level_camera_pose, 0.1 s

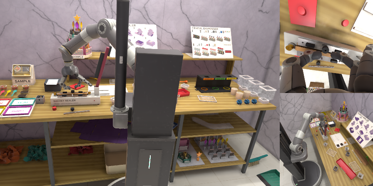R -442 629 1459, 8 100 4, 89 -9 45, 25, tips 0 -26 158, 30 122 160, 0 23 160, -30 125 157. Base. Camera 739, 3 40 92, 100 -7 0
R389657615508600504589491545025t500500500i500500500m500500500r500500500 B500500500

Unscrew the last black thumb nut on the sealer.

R390660615508600503589491545025i500504496r500501500
